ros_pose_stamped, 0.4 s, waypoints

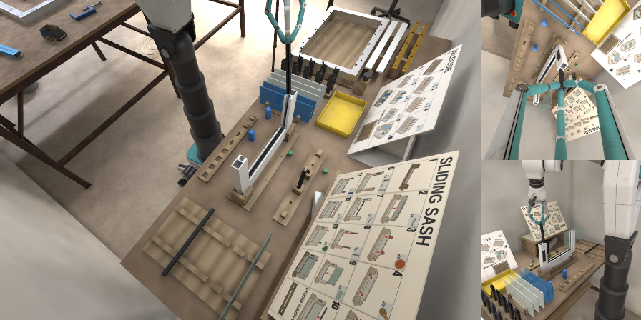R 383 55 1196, 30 -34 -89, 95 1 32, 8, tips 0 -8 200, 11 6 200, -9 5 199. Base. Camera 610 -531 1590, -31 40 -86, 86 51 -7
pose: {position: {x: 0.3835, y: 0.0548, z: 1.1962}, orientation: {x: 0.703, y: 0.672, z: -0.007, w: 0.233}}
gripper: {position: 0.0076}
thumb: {thumb_x: 0.0000, thumb_y: -0.0077, thumb_z: 0.1995}
index: {index_x: 0.0112, index_y: 0.0057, index_z: 0.1995}
middle: {middle_x: -0.0089, middle_y: 0.0054, middle_z: 0.1993}
base: {forward: 0.0000, left: 0.0000, turn_left: 0.000}

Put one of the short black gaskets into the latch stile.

pose: {position: {x: 0.3877, y: 0.0490, z: 1.1963}, orientation: {x: 0.758, y: 0.608, z: 0.012, w: 0.234}}
gripper: {position: 0.0000}
thumb: {thumb_x: 0.0000, thumb_y: -0.0055, thumb_z: 0.1982}
index: {index_x: 0.0030, index_y: 0.0011, index_z: 0.1965}
middle: {middle_x: -0.0039, middle_y: 0.0052, middle_z: 0.1981}
base: {forward: -0.0002, left: -0.0001, turn_left: 0.000}
